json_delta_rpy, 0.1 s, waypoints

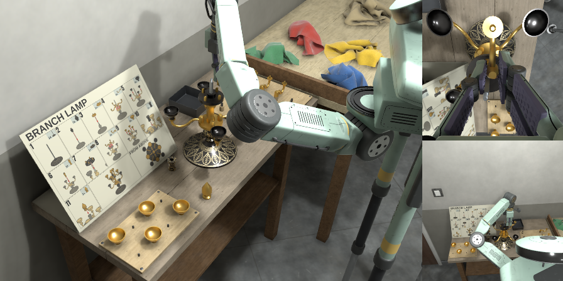R 639 -118 252, 0 -2 -100, -93 36 -1, 15. Base. Camera 405 1016 981, 17 -75 -64, -97 -24 2

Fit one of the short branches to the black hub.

{"arm": {"position": {"x": 3.0, "y": -0.8, "z": -3.3}, "rotation": {"roll": 0.6, "pitch": 0.0, "yaw": -0.3}, "grip": 0.05}, "base": {"forward": -0.2, "left": -0.4, "turn_left": 0.0}}
